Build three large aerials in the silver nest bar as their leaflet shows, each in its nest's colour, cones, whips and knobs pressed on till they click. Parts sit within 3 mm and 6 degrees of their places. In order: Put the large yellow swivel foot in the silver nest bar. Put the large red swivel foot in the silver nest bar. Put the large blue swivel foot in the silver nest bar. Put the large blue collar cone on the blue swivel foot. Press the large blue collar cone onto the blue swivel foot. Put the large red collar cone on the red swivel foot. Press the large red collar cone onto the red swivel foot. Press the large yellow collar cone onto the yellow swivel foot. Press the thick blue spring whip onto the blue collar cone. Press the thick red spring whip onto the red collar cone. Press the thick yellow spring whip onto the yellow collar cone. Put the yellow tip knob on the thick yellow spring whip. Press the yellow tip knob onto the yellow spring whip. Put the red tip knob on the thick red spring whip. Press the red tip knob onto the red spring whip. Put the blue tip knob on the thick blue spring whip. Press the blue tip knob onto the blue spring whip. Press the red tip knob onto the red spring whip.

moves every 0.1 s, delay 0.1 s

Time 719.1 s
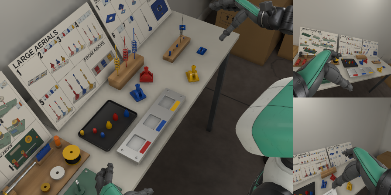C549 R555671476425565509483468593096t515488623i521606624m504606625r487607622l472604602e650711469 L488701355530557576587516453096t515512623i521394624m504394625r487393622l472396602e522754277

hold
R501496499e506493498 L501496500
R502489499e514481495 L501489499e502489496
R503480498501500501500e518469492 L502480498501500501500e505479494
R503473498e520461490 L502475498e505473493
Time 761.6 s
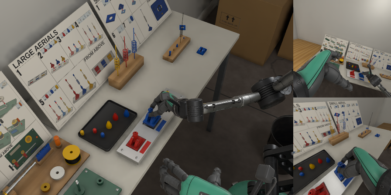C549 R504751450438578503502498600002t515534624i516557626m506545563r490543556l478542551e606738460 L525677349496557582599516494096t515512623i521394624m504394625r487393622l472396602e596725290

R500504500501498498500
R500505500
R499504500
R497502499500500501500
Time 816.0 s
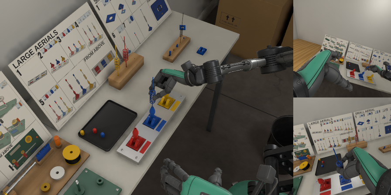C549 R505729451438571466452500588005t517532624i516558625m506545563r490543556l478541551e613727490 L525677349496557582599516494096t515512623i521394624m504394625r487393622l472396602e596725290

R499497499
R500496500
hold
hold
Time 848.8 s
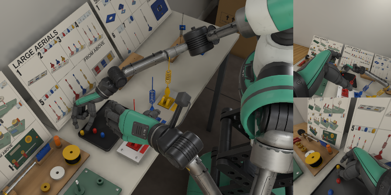C549 R440763442487575436402501520011t515528624i516565626m506543574r490541566l478540560e547717505 L492677392496557582599516494096t515512623i521394624m504394625r487393622l472396602e563725333

R499505495t500505500i500493500
R500502498t500505500i500493500
Rt500505500i501493500
Rt500502499i501495498
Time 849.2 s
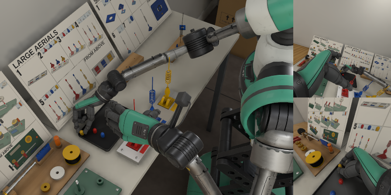C549 R440765440487575436402500521002t515534625i516558627m506543574r490541566l478540560e546717502 L492677392496557582599516494096t515512623i521394624m504394625r487393622l472396602e563725333

Rt501506497i502491496m500500499r500500499l501500499
Rt501512496i502487495m500500497r500500497l501500497
Rt502514496i502486495
Rm500500497r500500497
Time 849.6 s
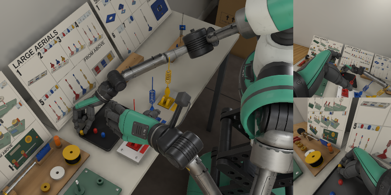C549 R440765440487576436402500521000t515535624i516557626m506543572r490541563l479540557e546717502 L492677392496557582599516494096t515512623i521394624m504394625r487393622l472396602e563725333

Rt502512496m500500497r500500497l500500498
Rm500500497l500500498
R500499500m500500497r500500497l500500498e499497502
R501492500m500500497l501501498e499496506
R503483501m500500497r500501497l501501498
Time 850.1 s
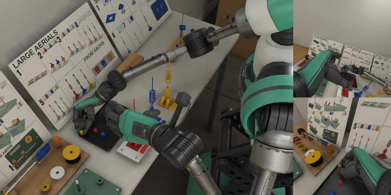C549 R440765440487576436402501521000t515535624i516557626m506544568r490541560l479540555e546716503 L492677392496557582599516494096t515512623i521394624m504394625r487393622l472396602e563725333

R510475505500498500500t501508498i501491497m500500497l500501498
R518471509499496500500t501505498i501494498
R528468514499495500500t501506498m500501499r499501499
R535466517499493500500t501508498i501492498
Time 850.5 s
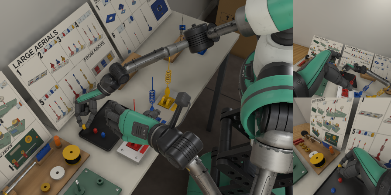C549 R445754443489575435402500518002t515534624i516557626m506544565r490541557l479541552e550716514 L492677392496557582599516494096t515512623i521394624m504394625r487393622l472396602e563725333

R539465518500492500500t502510497i502491497m500501499
R540466518499491500500t502511497i502490496r500501499l500501499
R540467518499490499500t502512496i502488495m500500499e521487538
R541467518499490499500t502513496i502488495m500500499
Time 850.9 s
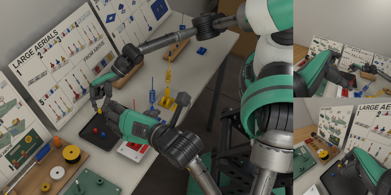C549 R459742450494575434400499509002t515534624i517557626m506545564r490542557l478541552e557715527 L492677392496557582599516494096t515512623i521394624m504394625r487393622l472396602e563725333

R541467518499490500500
R541468517499489500500
R541467517499489499500i501488496
R541467518499489499500
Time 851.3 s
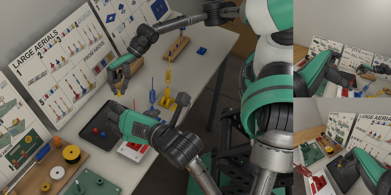C549 R479727458504575434400499493002t515534624i517556625m506545563r490543556l478542551e569708544 L492677392496557582599516494096t515512623i521394624m504394625r487393622l472396602e563725333

R541468518499490499500
R541468518499490499500
R542468518500490500500
R541468518500491500500
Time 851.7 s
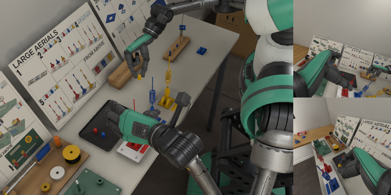C549 R497714466513574434402500480001t515535624i516557626m506545563r490543556l478542551e581699554 L492677392496557582599516494096t515512623i521394624m504394625r487393622l472396602e563725333

R538470517499492499500
R534473515499493499500
R528478512499495500500
R522484510499496500500
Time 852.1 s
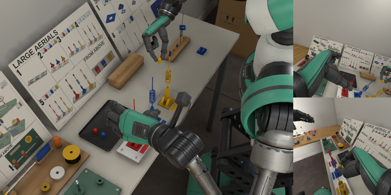C549 R512702472519574436404499471001t515535624i516557626m506545563r490543556l478542551e593690560 L492677392496557582599516494096t515512623i521394624m504394625r487393622l472396602e563725333

R514493507
R507501504
R503503502t502511497i502490497
Rt502507498i501494498
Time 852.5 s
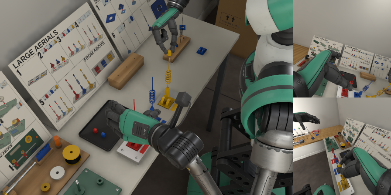C549 R517700475521574436405499469001t515535624i516557626m506545563r490543556l478542551e598686561 L492677392496557582599516494096t515512623i521394624m504394625r487393622l472396602e563725333

R501500500t502506498i501495498m500500501r500500501
Rm500500502l501499501
Ri501494498r500500502
Rt500505499m500499502l501499501
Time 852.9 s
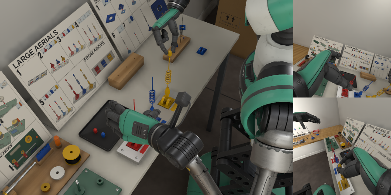C549 R518700475521574436405499468002t516535624i516558626m506545564r490542557l478541552e598686561 L492677392496557582599516494096t515512623i521394624m504394625r487393622l472396602e563725333

hold
R500502500499500501500
R500504501499500502500
R500504501499500502500
